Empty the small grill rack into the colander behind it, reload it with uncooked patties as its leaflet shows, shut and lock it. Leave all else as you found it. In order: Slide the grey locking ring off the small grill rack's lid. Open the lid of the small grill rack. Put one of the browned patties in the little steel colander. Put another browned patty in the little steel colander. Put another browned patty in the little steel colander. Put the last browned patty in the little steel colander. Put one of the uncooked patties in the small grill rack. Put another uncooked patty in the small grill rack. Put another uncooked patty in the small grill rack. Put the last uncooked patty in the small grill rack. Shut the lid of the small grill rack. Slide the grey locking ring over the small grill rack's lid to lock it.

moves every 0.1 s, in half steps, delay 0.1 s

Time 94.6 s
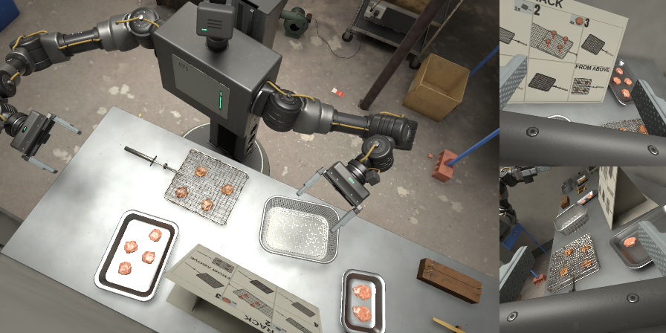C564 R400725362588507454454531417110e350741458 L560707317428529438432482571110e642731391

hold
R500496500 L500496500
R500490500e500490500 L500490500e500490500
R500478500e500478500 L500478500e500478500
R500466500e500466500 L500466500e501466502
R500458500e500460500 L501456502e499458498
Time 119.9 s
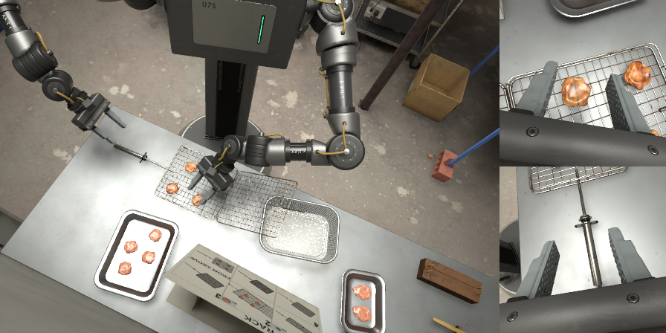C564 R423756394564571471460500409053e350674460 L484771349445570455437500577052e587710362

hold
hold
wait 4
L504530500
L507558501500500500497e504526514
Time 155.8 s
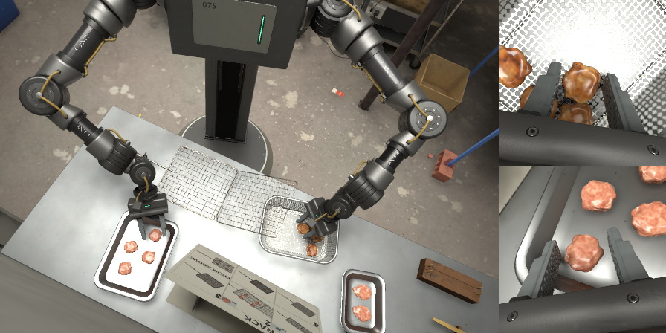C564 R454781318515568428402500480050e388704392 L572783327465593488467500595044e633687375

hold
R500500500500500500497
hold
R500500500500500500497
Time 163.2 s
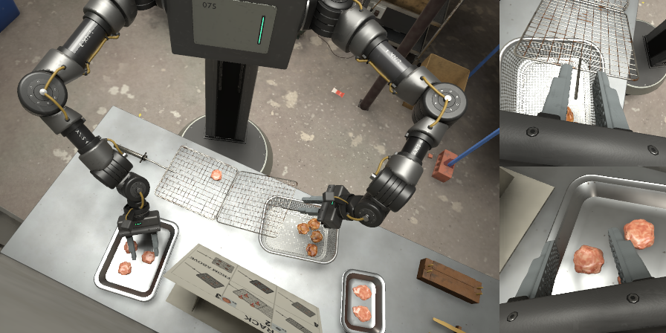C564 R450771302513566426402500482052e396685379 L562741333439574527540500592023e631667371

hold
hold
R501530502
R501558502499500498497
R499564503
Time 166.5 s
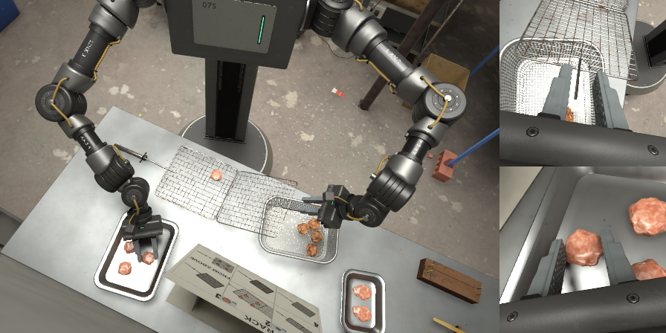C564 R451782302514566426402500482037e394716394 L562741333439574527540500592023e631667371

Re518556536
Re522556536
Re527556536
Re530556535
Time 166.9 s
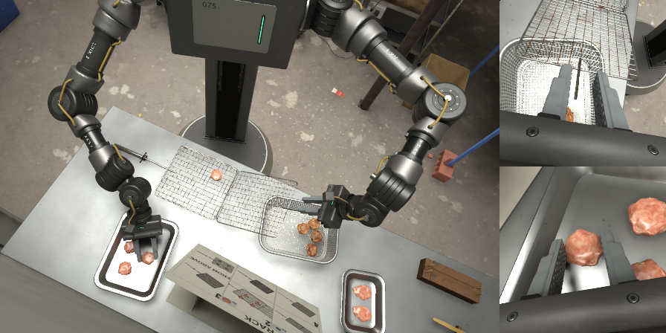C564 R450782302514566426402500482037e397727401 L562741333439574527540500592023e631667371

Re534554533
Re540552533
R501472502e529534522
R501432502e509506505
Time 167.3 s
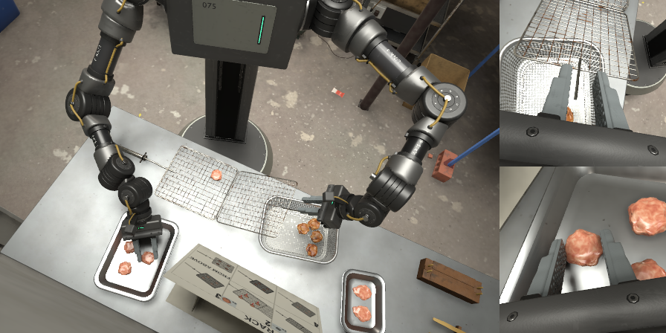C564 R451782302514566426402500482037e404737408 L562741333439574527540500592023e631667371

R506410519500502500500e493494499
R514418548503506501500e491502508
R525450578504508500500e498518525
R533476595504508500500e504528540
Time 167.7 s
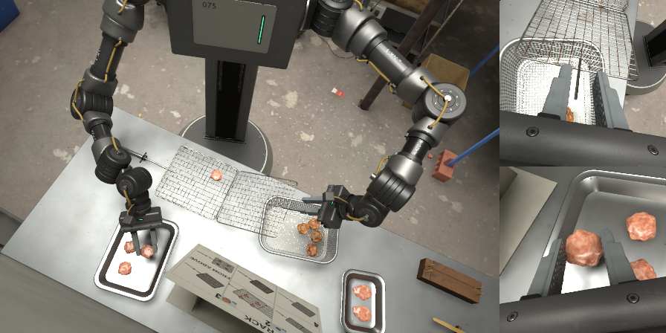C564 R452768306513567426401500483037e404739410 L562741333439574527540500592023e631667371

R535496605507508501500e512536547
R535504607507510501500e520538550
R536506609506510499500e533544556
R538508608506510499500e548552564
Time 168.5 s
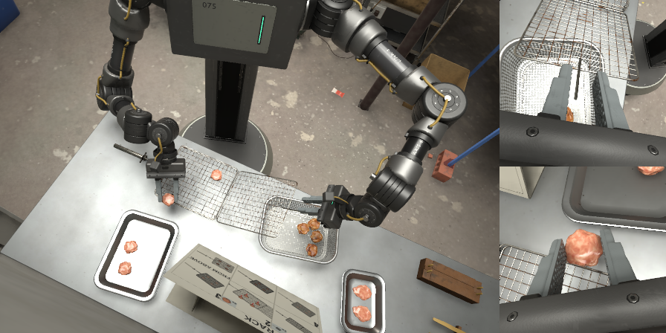C564 R465766346503572430400501496037e416755432 L562741333439574527540500592023e631667371

R537508606506510499500
R538514608506510499500
R537522606506508499500
R536532604506508499500
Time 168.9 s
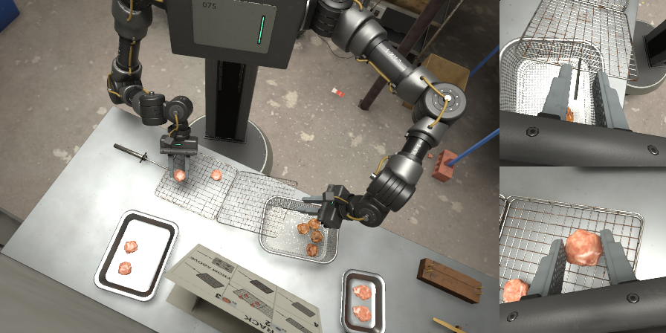C564 R472768367499574433400500502037e421759442 L562741333439574527540500592023e631667371

R529528581506506499500
R516516543
R506506513
hold
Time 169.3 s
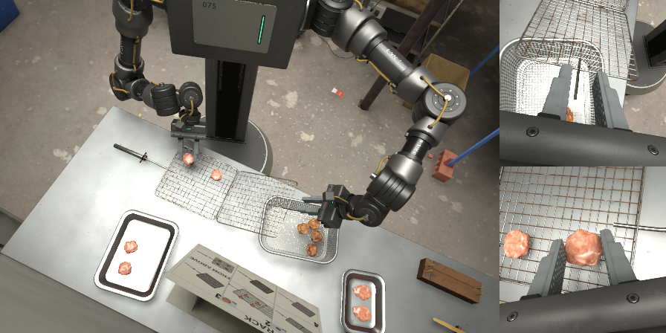C564 R477772382496576436400500506037e422760447 L562741333439574527540500592023e631667371

R500502500
hold
hold
R503500501
hold
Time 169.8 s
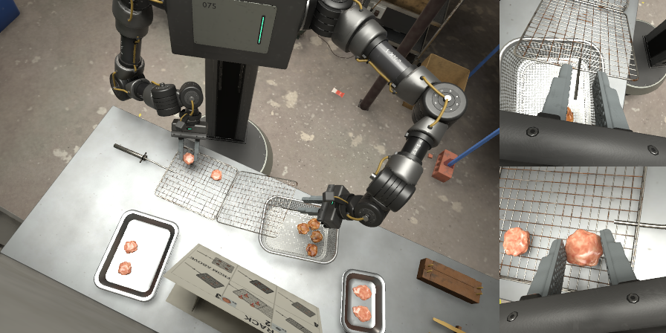C564 R477772382496577436400500506037e422760448 L562741333439574527540500592023e631667371

R501500502
hold
hold
R500500500
R500508500
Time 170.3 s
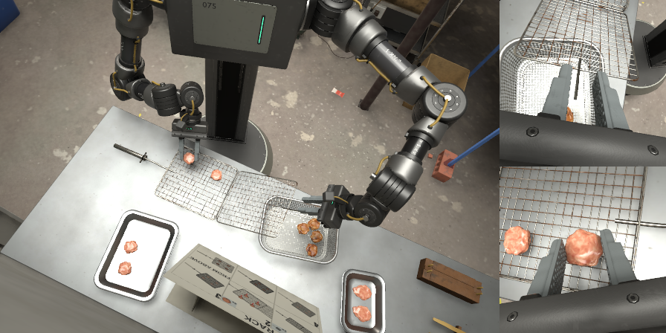C564 R477772382496577436400500506037e423760448 L562741333439574527540500592023e631667371

R501532502
R500554504
R497550503
R496536502500500500507
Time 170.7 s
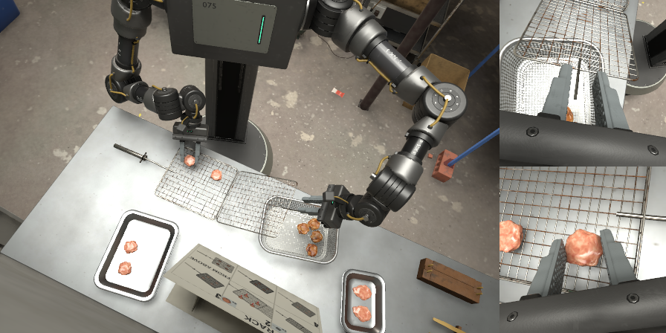C564 R477779383496576436400500506037e420759444 L562741333439574527540500592023e631667371

hold
R501506502
hold
hold
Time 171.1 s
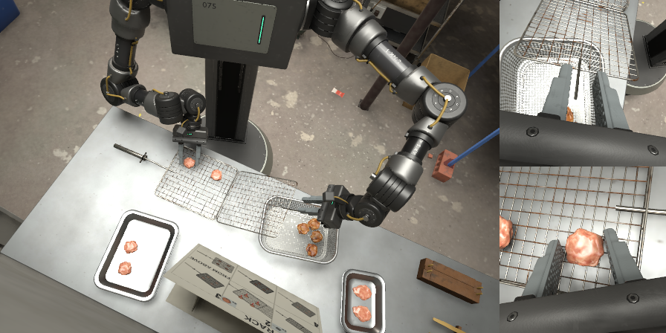C564 R477782383496576436400500506044e417758440 L562741333439574527540500592023e631667371

hold
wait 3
R499498498
hold
hold
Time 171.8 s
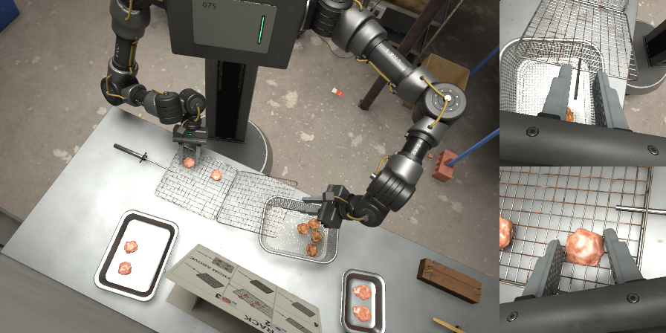C564 R477782383496577436400500506044e417758441 L562741333439574527540500592023e631667371

hold
R499454498
R496410491
R478404464498498501500e544518551
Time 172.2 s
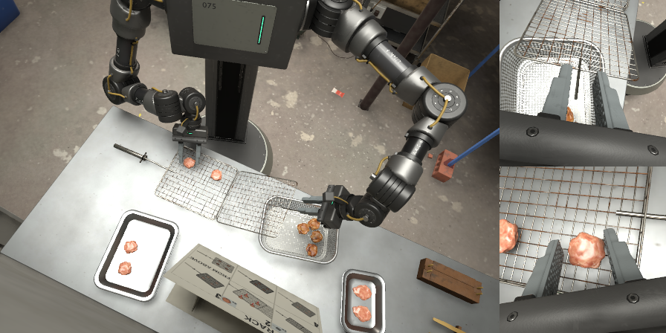C564 R477777382496577436400500506044e418758442 L562741333439574527540500592023e631667371

R458434433496496502500
R443466405494496501500
R440490391493494499500
R436500388491494500500
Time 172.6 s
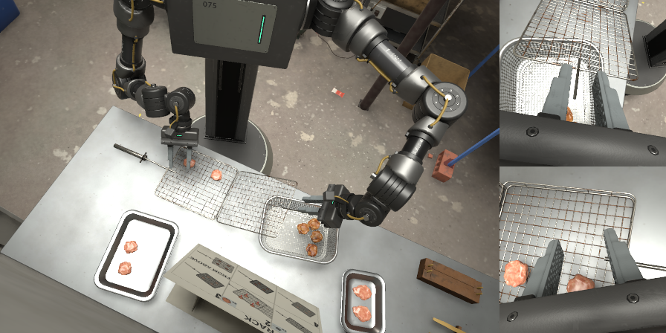C564 R469766369498576435400500504044e423760448 L562741333439574527540500592023e631667371

R437502390492494501500
R437500390492494501500
R438502387494494501500
R437500390493494499500
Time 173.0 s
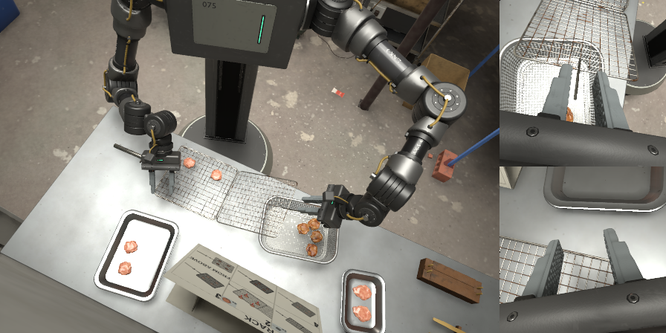C564 R457767347500573431400500500044e417758440 L562741333439574527540500592023e631667371

R436502388493492499503
R434504389492492501500
R438508392494494501506e450458441
R438516392494494501500e463462446
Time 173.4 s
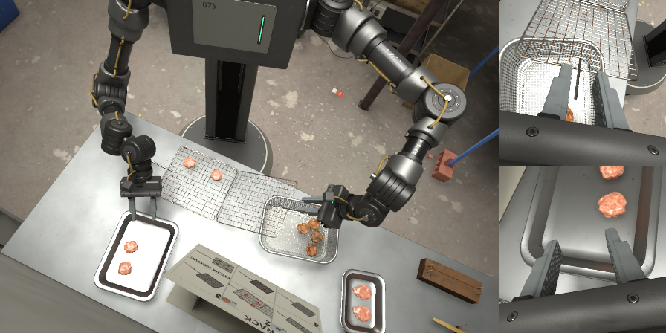C564 R445768326504570428400500495052e411752429 L562741333439574527540500592023e631667371

R443522398493494499500e476466449
R461516434e484478468
R482506473
hold
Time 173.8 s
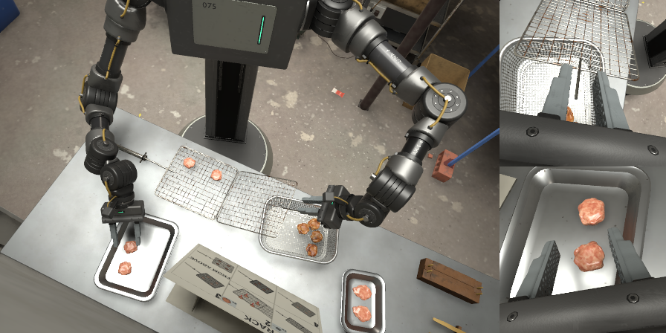C564 R436771310506568427400500492052e406746420 L562741333439574527540500592023e631667371

hold
hold
R502530499
R501558497500500500497
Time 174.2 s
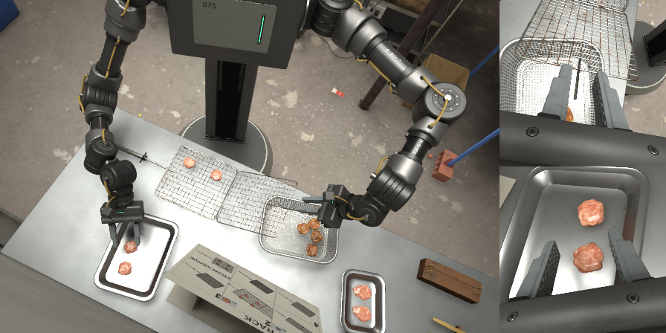C564 R436771310506567426400500492052e405746420 L562741333439574527540500592023e631667371

R500564500
R498544501
R499522503
R501510502500500500497
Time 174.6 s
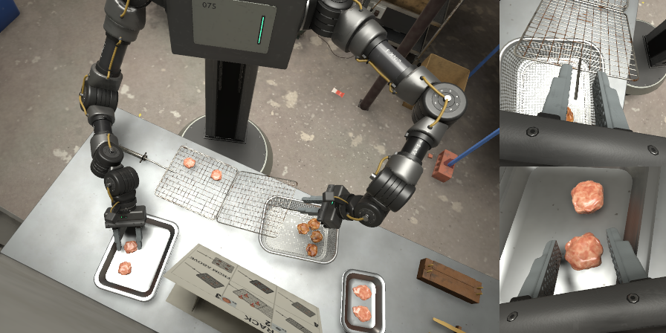C564 R436782309506567426400500492049e405746421 L562741333439574527540500592023e631667371

hold
R500500500500500500497
hold
R500498500500500500497
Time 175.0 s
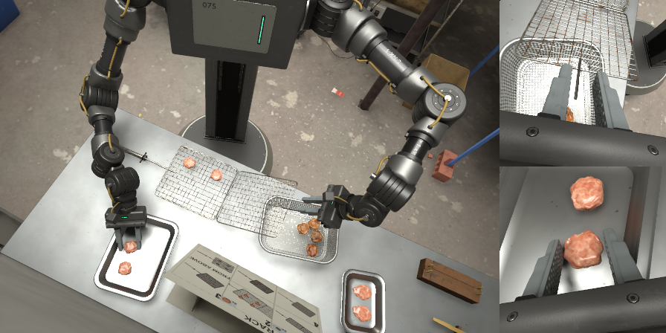C564 R436782310506567426400500492043e405747422 L562741333439574527540500592023e631667371

hold
R500500500500500500497
hold
R500500500500500500497
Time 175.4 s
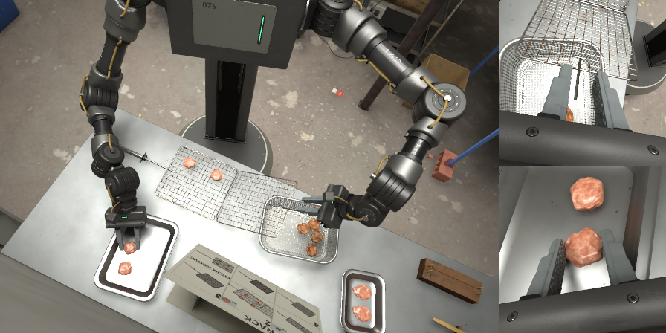C564 R436782309506567426400500492037e405747422 L562741333439574527540500592023e631667371

hold
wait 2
R501456502e502496495
R507414506e503494486
R531402521501498502500e512500488
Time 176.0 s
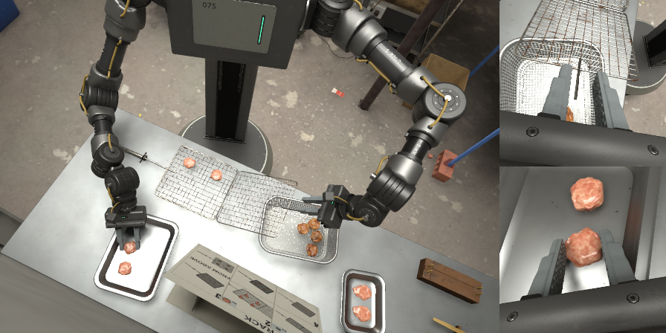C564 R436780310506567426400500492036e405747422 L562741333439574527540500592023e631667371

R560430544503496501500
R585462559503494501500
R594488566503494501500
R598504571504494500500
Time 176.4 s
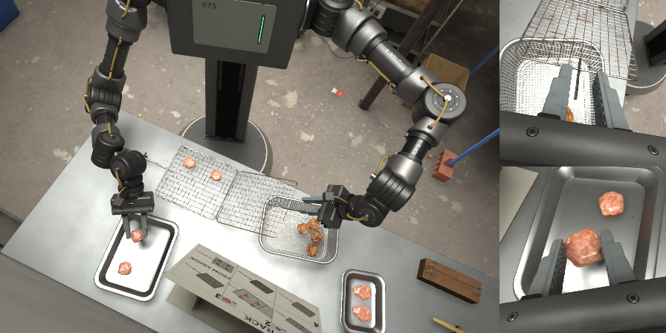C564 R446765317507568427401500490036e409748421 L562741333439574527540500592023e631667371

R598506571504496500500e535524524
R598508571504494500500e526518519
R598506571e506504504
R600508570502494499500e486486482
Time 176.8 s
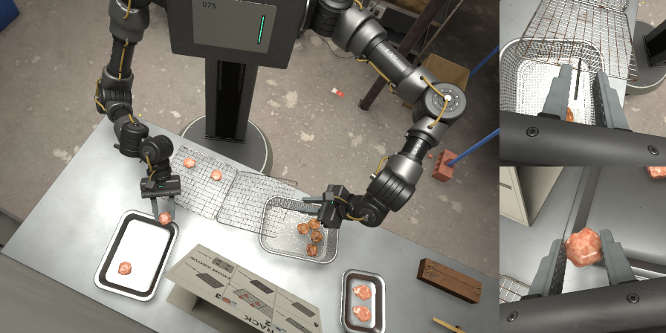C564 R465766330510570429401500486036e415752425 L562741333439574527540500592023e631667371

R598514571504494500500e474470455
R595526568504494500500e473450427
R586534563504494500500e484446413
R554528540e496466441
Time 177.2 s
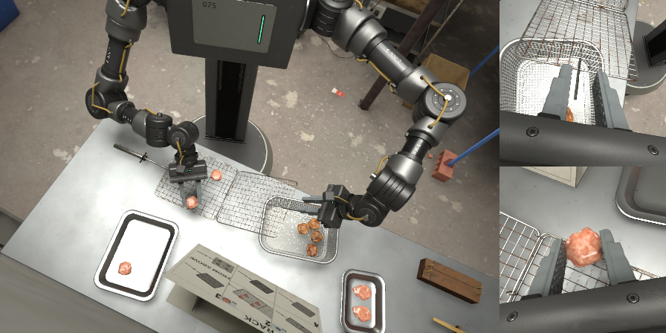C564 R484769344512571431402500483036e411746417 L562741333439574527540500592023e631667371

R522512516e504490479
Re504508505
hold
R500500500
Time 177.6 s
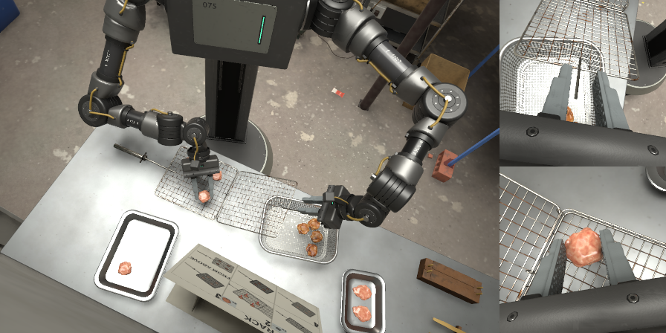C564 R491772349513572432402500481036e410741409 L562741333439574527540500592023e631667371

hold
hold
R503528501e484470468
R503554503e480446443
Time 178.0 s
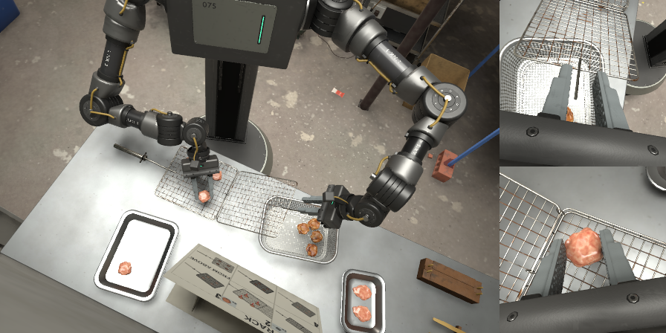C564 R491772349513572432402500481036e411742410 L562741333439574527540500592023e631667371

R498556501e483448446
R498538501500500500508e494472470
R499518503e498492490
Re499500498
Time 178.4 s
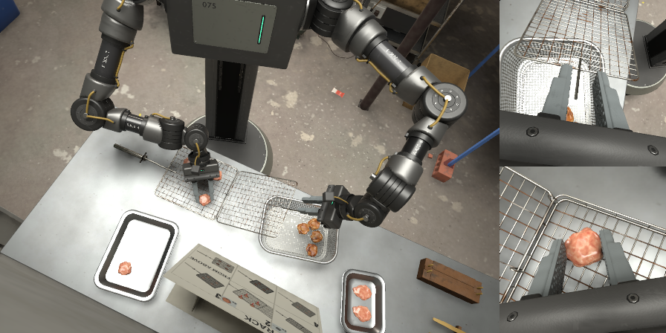C564 R491782349513572432402500481040e408733400 L562741333439574527540500592023e631667371

hold
R500500500
L500500500
hold
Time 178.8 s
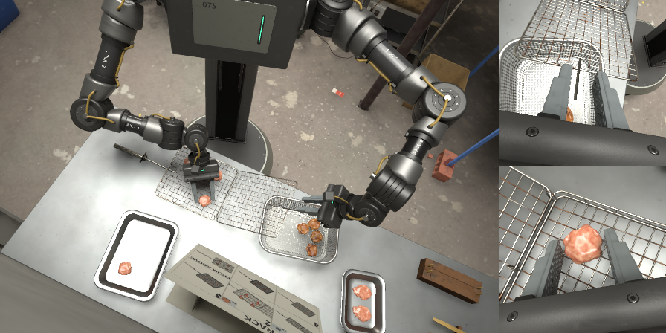C564 R491782350513572432402500481044e408733400 L562741333439574527540500592023e631667371

hold
R502456499
R498416496
R474408476497502499500
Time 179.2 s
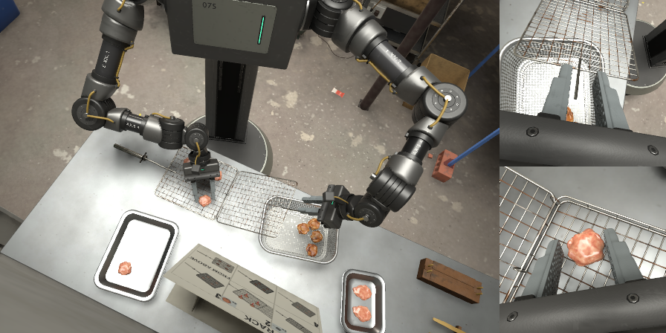C564 R492777349513572432402500481044e408735402 L562741333439574527540500592023e631667371

R446430451
R425460428496504500500e537554575
R412488418496506500500e524532551
R407498412494506501500e501506513
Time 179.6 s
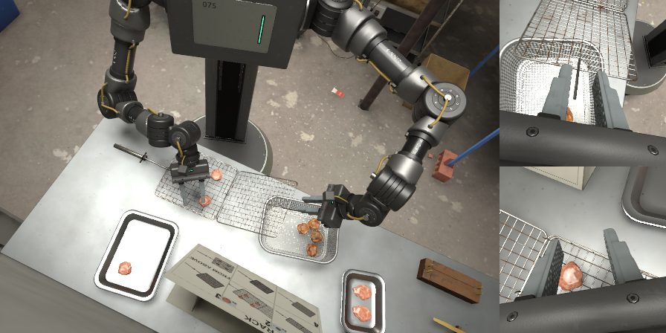C564 R482766340513571431402500482044e418752422 L562741333439574527540500592023e631667371

R410500413494506501500e496498495
R411500415494506501500e486488482
R411502415494506501500
R411502415496506500500
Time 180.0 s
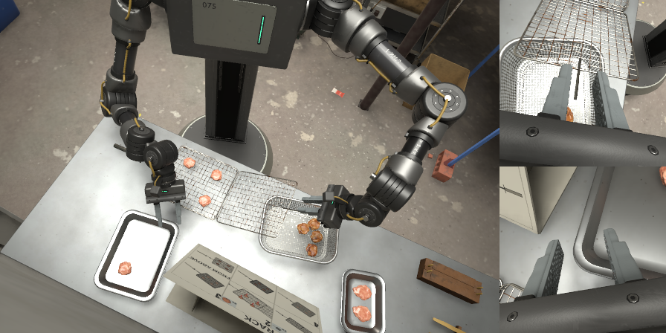C564 R464766323510569428401500486044e419753423 L562741333439574527540500592023e631667371

R413502416496506500503
R413504416495506498500e475470463
R414508417496506500507e478470464
R414516417496504500500e481468460
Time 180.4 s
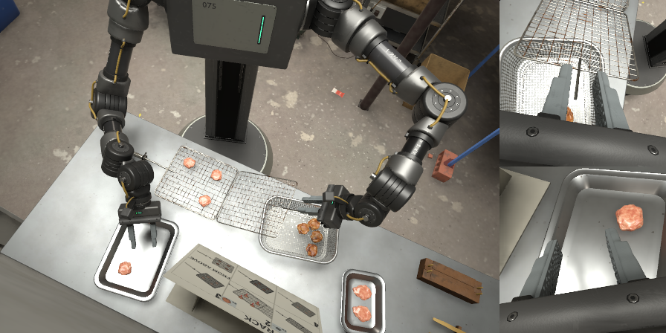C564 R447767306508567426401500490052e414747416 L562741333439574527540500592023e631667371

R418522422496504500500
R443520449496504500500
hold
R497502497
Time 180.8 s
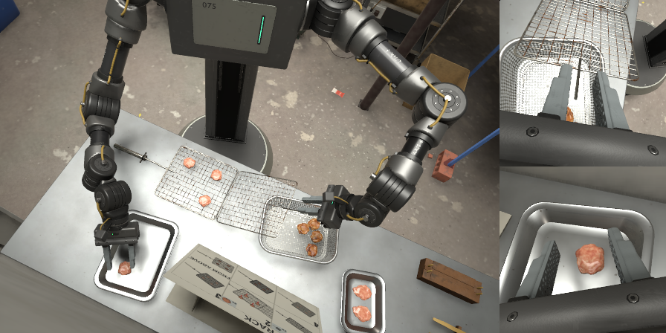C564 R434771293506565424400500492052e410741409 L562741333439574527540500592023e631667371

hold
hold
R500530500
R500558500500500500497
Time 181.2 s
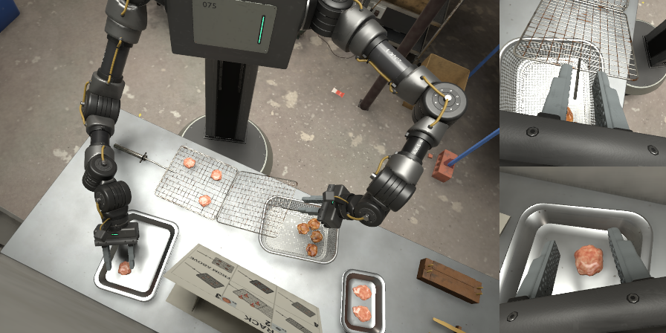C564 R434771293506564424400500492052e410741409 L562741333439574527540500592023e631667371

R501564502
R501544502
R501522502500500500497
hold
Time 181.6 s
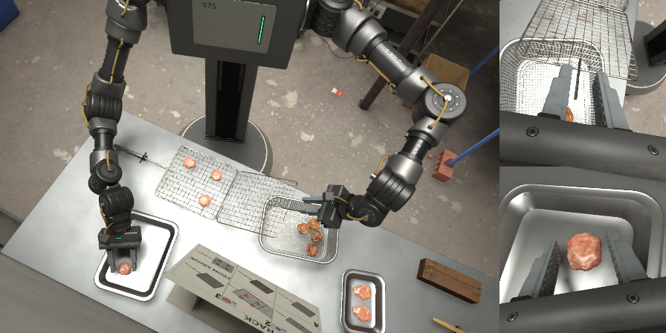C564 R434782293506564424400500492046e411742410 L562741333439574527540500592023e631667371

hold
R500500500500500500497
hold
R500500500500500500497
